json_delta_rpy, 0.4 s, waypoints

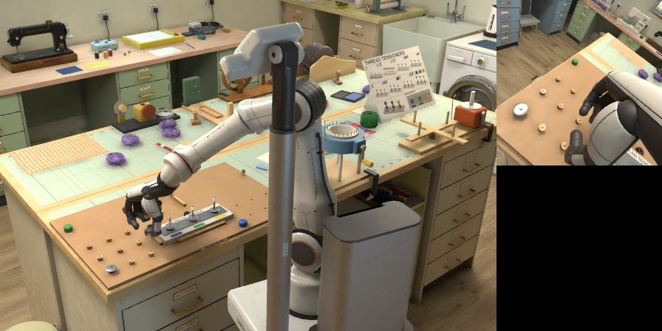R 478 332 89, -5 11 -99, 91 42 0, 17, tips 24 39 154, 24 94 157, 9 62 105, -14 57 94, -31 56 84. Base. Camera -973 645 1042, 81 -37 -45, -41 -91 0

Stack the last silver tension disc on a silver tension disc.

{"arm": {"position": {"x": -47.6, "y": 104.1, "z": -34.8}, "rotation": {"roll": 0.6, "pitch": 0.1, "yaw": -10.7}, "thumb": {"thumb_x": 0.0, "thumb_y": -0.7, "thumb_z": 0.0}, "index": {"index_x": -0.1, "index_y": -0.3, "index_z": -0.1}, "middle": {"middle_x": 0.2, "middle_y": 0.6, "middle_z": -0.5}, "ring": {"ring_x": 0.0, "ring_y": 0.0, "ring_z": 0.1}, "little": {"little_x": 0.6, "little_y": 0.3, "little_z": -0.5}}, "base": {"forward": -0.1, "left": 0.0, "turn_left": 0.0}}
